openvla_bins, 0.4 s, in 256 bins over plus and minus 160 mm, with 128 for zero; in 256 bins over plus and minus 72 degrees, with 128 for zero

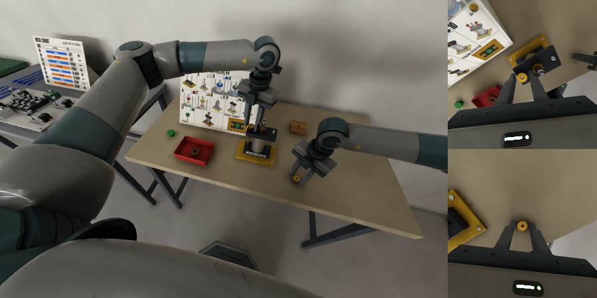R 302 117 627, 0 63 78, 57 64 -52, 40. L 112 -96 616, 0 63 78, 78 49 -40, 36. Base. Head 16 51. Camera 587, 0 -63 -78

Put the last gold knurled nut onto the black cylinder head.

128 130 130 128 128 128 79 128 128 128 128 77 65 71 128 128 128 128 128
